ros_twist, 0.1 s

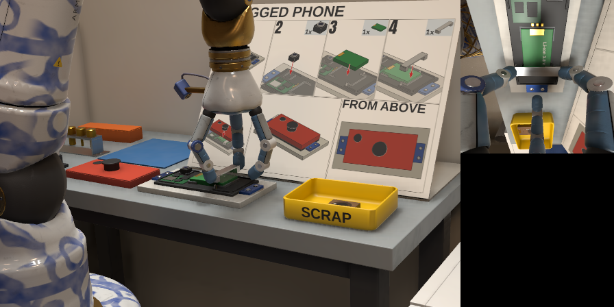R 388 -144 42, 1 0 -100, 71 -70 1, 59, tips 0 -42 147, 36 22 147, -25 14 145. Camera -543 -471 329, 91 33 -26, 32 -94 -6

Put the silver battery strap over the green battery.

twist: {linear: {x: 0.000, y: -0.001, z: 0.000}, angular: {x: 0.00, y: 0.00, z: 0.00}}
gripper: {position: 0.044}
thumb: {thumb_x: 0.000, thumb_y: 0.000, thumb_z: 0.000}
index: {index_x: 0.000, index_y: 0.000, index_z: 0.000}
middle: {middle_x: 0.000, middle_y: 0.000, middle_z: 0.000}
